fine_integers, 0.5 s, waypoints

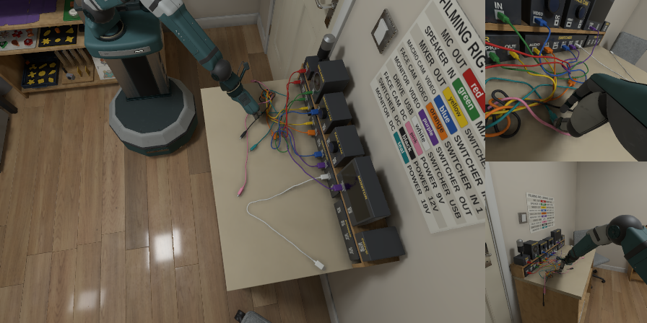R 501 547 26, -14 34 -93, 93 38 0, 5, tips 15 32 124, 16 60 125, 7 44 73. Base. Camera 1091 352 996, -37 10 -92, 17 98 4
50074,54664,2610,-15664,-23312,-3016,502,1488,3185,12411,1594,5995,12486,652,4380,7337,0,0,0

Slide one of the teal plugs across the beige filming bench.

49459,54343,2097,-15844,-23209,-3026,966,1491,2876,12437,1486,6430,12504,650,4387,7395,0,0,0
